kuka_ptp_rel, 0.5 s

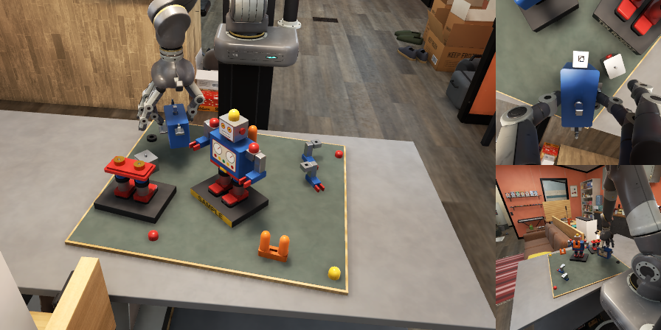R joints -7 26 -34 116 6 52 20, 501 -177 154, -1 0 -100, 31 -95 0, 60, tips 0 -39 175, 30 95 176, 0 44 179, -30 97 175. Torso joints 788. Base. Camera 1499 43 752, -80 -1 -60, -4 100 5

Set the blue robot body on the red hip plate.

PTP_REL {A1 9.20, A2 7.07, A3 9.24, A4 -25.98, A5 -11.51, A6 19.81, A7 -32.37}
GRIP(44.6)
SET_thumb({thumb_x 0.0, thumb_y -0.9, thumb_z 0.6})
SET_ring({ring_x 0.0, ring_y -2.3, ring_z 1.4})
